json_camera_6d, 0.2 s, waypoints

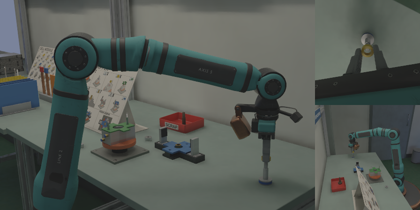R 330 154 1268, 4 96 26, -27 26 -93, 27. Camera 584, -4 -96 -26
{"arm": {"position": [0.330, 0.154, 1.268], "rotation": [0.961, 0.035, -0.274, -0.273, 0.264, -0.925], "gripper": 0.027}}

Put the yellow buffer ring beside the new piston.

{"arm": {"position": [0.331, 0.160, 1.270], "rotation": [0.961, 0.035, -0.274, -0.273, 0.264, -0.925], "gripper": 0.000}}
